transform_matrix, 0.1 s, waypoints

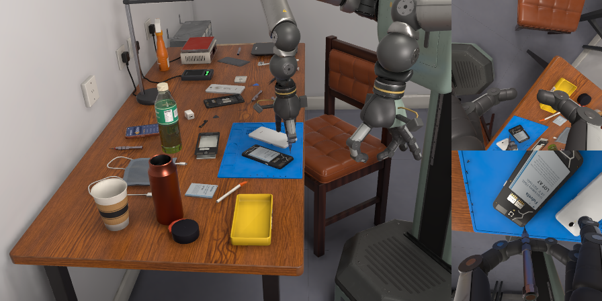R 439 -122 67, -7 2 -100, -34 -94 0, 5, tips 0 -13 129, 23 81 144, 0 10 131, -23 81 144. L 473 287 217, 18 1 -98, 98 -2 18, 26, tips 0 23 129, 23 -102 129, 0 -21 131, -23 -102 129. Base. Camera 1066 996 770, -30 -81 -49, -92 39 -8
right matrix: 0.938 -0.340 -0.065 0.439 -0.339 -0.941 0.019 -0.122 -0.068 0.005 -0.998 0.067; gripper: 0.005; thumb: 0.000 -0.013 0.129; index: 0.023 0.081 0.144; middle: 0.000 0.010 0.131; ring: -0.023 0.081 0.144
left matrix: 0.017 0.983 0.184 0.473 1.000 -0.019 0.007 0.287 0.011 0.184 -0.983 0.217; gripper: 0.026; thumb: 0.000 0.023 0.129; index: 0.023 -0.102 0.129; middle: 0.000 -0.021 0.131; ring: -0.023 -0.102 0.129
base: 0.000 0.000 0.000

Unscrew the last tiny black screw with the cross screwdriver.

right matrix: 0.803 -0.593 -0.058 0.438 -0.592 -0.805 0.032 -0.121 -0.066 0.009 -0.998 0.067; gripper: 0.000; thumb: 0.000 0.008 0.113; index: 0.023 0.082 0.144; middle: 0.000 -0.023 0.098; ring: -0.023 0.082 0.144
left matrix: 0.016 0.984 0.180 0.473 1.000 -0.016 -0.003 0.288 0.000 0.180 -0.984 0.217; gripper: 0.027; thumb: 0.000 0.024 0.129
